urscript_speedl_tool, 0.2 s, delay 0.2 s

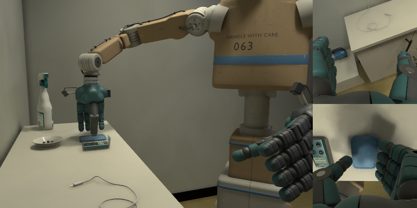R -263 251 1089, 0 100 0, -34 0 94, 60, tips 0 -45 181, 43 41 184, 14 41 184, -14 41 184, -43 41 184. L 215 196 540, -90 40 -13, -6 19 98, 156, tips 0 97 180, 43 -94 184, 14 -93 184, -14 -93 184, -43 -93 184. Camera 302, 0 14 99, 100 0 0

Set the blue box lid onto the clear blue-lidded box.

speedl(in_tool([-0.001, -0.004, 0.028, -0.01, -0.01, -0.02]), a=5) # right
rq_move(159) # right
set_thumb([0.000, 0.000, 0.000]) # right
set_index([0.000, 0.000, 0.000]) # right
set_middle([0.000, 0.000, 0.000]) # right
set_ring([0.000, 0.000, 0.000]) # right
set_little([0.000, 0.000, 0.000]) # right
speedl(in_tool([-0.001, -0.001, -0.003, 0.00, 0.00, 0.00]), a=5) # left
rq_move(0) # left
set_thumb([0.000, 0.000, 0.000]) # left
set_index([0.000, 0.000, 0.000]) # left
set_middle([0.000, 0.000, 0.000]) # left
set_ring([0.000, 0.000, 0.000]) # left
set_little([0.000, 0.000, 0.000]) # left
